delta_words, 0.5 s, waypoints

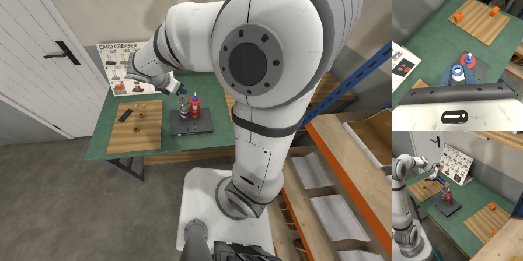R -64 404 469, 45 76 46, 72 -1 -69, 27. Base. Camera 646, 0 85 53, 100 0 0

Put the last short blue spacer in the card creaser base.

R down 40 tipaway 0 close 26 B500500500
